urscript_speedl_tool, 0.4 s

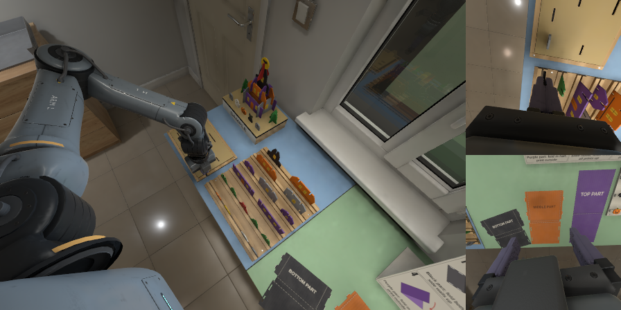R 415 583 -205, 0 100 0, 68 0 -74, 94. L -112 716 301, 0 100 0, 83 0 56, 3. Base. Head 47 63. Camera 837, 0 89 46, 100 0 0

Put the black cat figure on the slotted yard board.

speedl(in_tool([0.000, 0.000, 0.000, 0.00, 0.00, 0.00]), a=5) # right
rq_move(0) # right
speedl(in_tool([0.215, 0.000, 0.030, 0.00, 0.00, 0.00]), a=5) # left
rq_move(255) # left
set_base([0.000, 0.000, 0.000])
set_head([0.00, 0.00])
